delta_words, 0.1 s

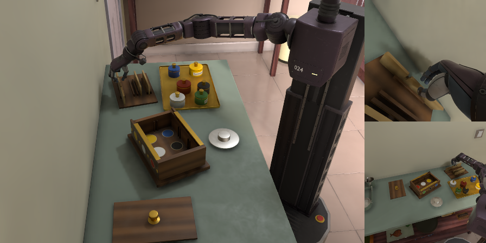R -261 843 1346, -5 99 17, -96 0 -28, 14, tips 13 27 103, 19 54 104, 5 54 104, -8 34 55, -18 33 49. Base. Camera 914, 0 62 78, 100 -1 0

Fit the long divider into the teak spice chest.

R down 13 close 10t501509497i500495499m500495499r500500499l500501499 B500500500
